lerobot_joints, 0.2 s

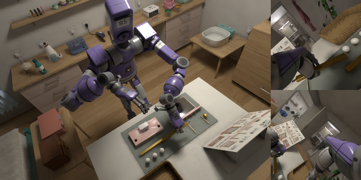R joints 91 65 -40 130 59 -71 29, 505 -193 409, 49 0 -87, 78 45 44, 96, tips 15 -12 123, 21 106 124, 4 106 125, -13 107 122. L joints 89 19 -84 85 26 -68 66, 608 -4 101, 15 5 -99, -98 15 -14, 11, tips 15 -34 124, 23 -59 125, 6 -60 124, -10 -42 56. Torso joints 460. Base. Camera 935 -371 1087, -60 26 -75, 55 82 -15
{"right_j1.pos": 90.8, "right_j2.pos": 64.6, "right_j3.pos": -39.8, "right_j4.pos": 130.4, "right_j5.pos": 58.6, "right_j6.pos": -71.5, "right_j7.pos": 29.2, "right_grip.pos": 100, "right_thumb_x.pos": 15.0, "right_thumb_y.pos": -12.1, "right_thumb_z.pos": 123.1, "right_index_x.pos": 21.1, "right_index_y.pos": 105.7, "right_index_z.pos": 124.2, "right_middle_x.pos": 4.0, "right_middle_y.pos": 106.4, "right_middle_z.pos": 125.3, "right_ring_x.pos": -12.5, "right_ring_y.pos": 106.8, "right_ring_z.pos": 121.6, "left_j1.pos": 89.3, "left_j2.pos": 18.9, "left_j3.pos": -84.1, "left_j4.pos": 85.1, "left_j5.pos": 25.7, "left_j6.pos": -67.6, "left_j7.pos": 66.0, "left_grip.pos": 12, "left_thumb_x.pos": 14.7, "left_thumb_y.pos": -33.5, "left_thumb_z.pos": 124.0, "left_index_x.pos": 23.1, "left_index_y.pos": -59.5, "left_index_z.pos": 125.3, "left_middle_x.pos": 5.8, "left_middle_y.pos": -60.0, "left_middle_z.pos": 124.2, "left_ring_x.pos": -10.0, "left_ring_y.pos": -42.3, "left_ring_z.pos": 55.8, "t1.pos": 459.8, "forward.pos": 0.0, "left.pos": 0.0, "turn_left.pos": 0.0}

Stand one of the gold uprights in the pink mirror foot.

{"right_j1.pos": 90.8, "right_j2.pos": 64.6, "right_j3.pos": -39.8, "right_j4.pos": 130.4, "right_j5.pos": 58.6, "right_j6.pos": -71.5, "right_j7.pos": 29.2, "right_grip.pos": 100, "right_thumb_x.pos": 14.9, "right_thumb_y.pos": -12.0, "right_thumb_z.pos": 123.1, "right_index_x.pos": 21.1, "right_index_y.pos": 105.6, "right_index_z.pos": 124.3, "right_middle_x.pos": 3.9, "right_middle_y.pos": 106.3, "right_middle_z.pos": 125.3, "right_ring_x.pos": -12.6, "right_ring_y.pos": 106.7, "right_ring_z.pos": 121.6, "left_j1.pos": 92.5, "left_j2.pos": 19.6, "left_j3.pos": -87.1, "left_j4.pos": 89.6, "left_j5.pos": 26.5, "left_j6.pos": -68.8, "left_j7.pos": 60.6, "left_grip.pos": 0, "left_thumb_x.pos": 16.2, "left_thumb_y.pos": -48.5, "left_thumb_z.pos": 119.2, "left_index_x.pos": 21.9, "left_index_y.pos": -51.5, "left_index_z.pos": 122.5, "left_middle_x.pos": 5.6, "left_middle_y.pos": -53.9, "left_middle_z.pos": 121.7, "left_ring_x.pos": -9.9, "left_ring_y.pos": -42.3, "left_ring_z.pos": 55.7, "t1.pos": 459.9, "forward.pos": -0.2, "left.pos": 0.1, "turn_left.pos": 0.0}
